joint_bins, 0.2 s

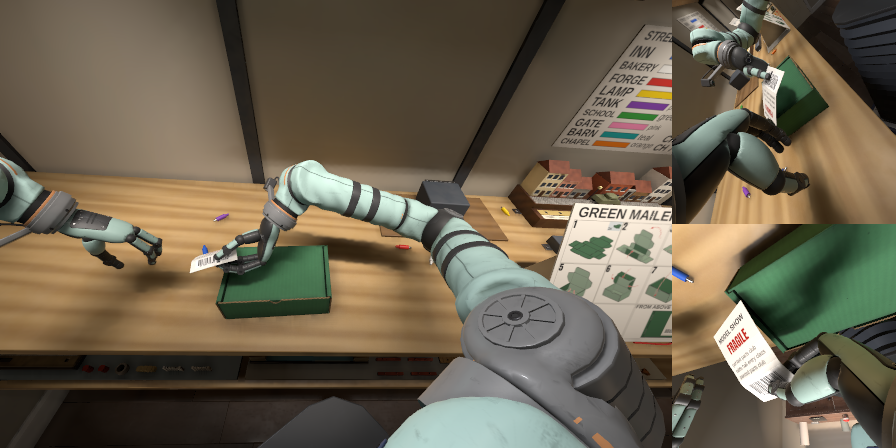R joints 48 52 -34 111 129 -80 -172, 445 -54 998, 17 98 -6, -43 2 -90, 0, tips 13 33 104, 17 41 104, 4 43 105. L joints 75 37 -45 72 136 -106 -29, 537 76 981, 0 0 -100, 31 95 0, 38, tips 13 -14 105, 17 -64 106, 3 -65 105. Torso joints 237. Base. Head -35 39. Camera 133 -50 1364, 54 -45 -71, -57 -81 8

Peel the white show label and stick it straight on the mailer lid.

128 126 129 127 128 124 128 1 127 124 130 128 129 129 127 130 128 128 128 128 128 128 128 128 122 128 128 128 128 128 128 128 128 128 128 128 128 128 128 128
